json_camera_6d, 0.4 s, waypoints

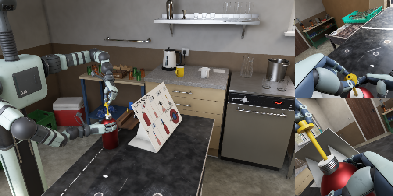R -222 138 1275, 42 -24 88, 91 15 -39, 79, tips 13 -4 105, 18 85 105, 4 90 105, -10 90 102. L -218 21 1231, -30 95 2, -74 -25 62, 4, tips 13 -30 105, 13 -56 106, 5 -38 53, -8 -36 48. Base. Camera 788, -2 -92 -40
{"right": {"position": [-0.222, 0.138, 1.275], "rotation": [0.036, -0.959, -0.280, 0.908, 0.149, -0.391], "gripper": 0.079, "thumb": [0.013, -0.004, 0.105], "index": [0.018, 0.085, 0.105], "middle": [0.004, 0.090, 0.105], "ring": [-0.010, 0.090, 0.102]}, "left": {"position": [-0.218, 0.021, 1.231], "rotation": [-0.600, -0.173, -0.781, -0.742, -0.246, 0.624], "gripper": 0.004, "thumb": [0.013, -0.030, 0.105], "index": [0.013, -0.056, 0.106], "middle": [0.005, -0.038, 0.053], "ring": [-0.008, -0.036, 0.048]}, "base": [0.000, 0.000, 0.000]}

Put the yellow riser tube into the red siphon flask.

{"right": {"position": [-0.222, 0.141, 1.275], "rotation": [0.041, -0.960, -0.277, 0.908, 0.152, -0.391], "gripper": 0.064, "thumb": [0.010, 0.014, 0.106], "index": [0.016, 0.082, 0.106], "middle": [0.004, 0.084, 0.106], "ring": [-0.010, 0.083, 0.104]}, "left": {"position": [-0.216, 0.069, 1.252], "rotation": [-0.599, -0.173, -0.782, -0.743, -0.244, 0.624], "gripper": 0.000, "thumb": [0.013, -0.039, 0.102], "index": [0.014, -0.047, 0.104], "middle": [0.005, -0.038, 0.053], "ring": [-0.008, -0.036, 0.048]}, "base": [0.000, 0.000, 0.000]}
